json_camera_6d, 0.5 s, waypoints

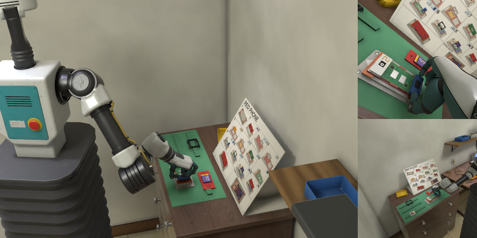R 20 238 1885, 7 86 51, 98 -16 15, 26, tips 16 19 107, 17 74 108, 6 45 62, -10 43 56, -22 42 51. Base. Camera 1196, -5 -86 -51
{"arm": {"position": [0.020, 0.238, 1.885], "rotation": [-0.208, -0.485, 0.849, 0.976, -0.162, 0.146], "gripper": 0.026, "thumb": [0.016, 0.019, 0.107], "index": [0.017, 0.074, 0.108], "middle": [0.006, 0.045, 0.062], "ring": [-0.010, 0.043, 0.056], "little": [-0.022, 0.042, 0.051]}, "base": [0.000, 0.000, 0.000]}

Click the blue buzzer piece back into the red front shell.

{"arm": {"position": [0.020, 0.244, 1.889], "rotation": [-0.216, -0.485, 0.847, 0.974, -0.166, 0.154], "gripper": 0.011, "thumb": [0.016, 0.025, 0.106], "index": [0.017, 0.068, 0.106], "middle": [0.006, 0.045, 0.062], "ring": [-0.010, 0.043, 0.056], "little": [-0.021, 0.042, 0.051]}, "base": [0.000, 0.000, 0.000]}
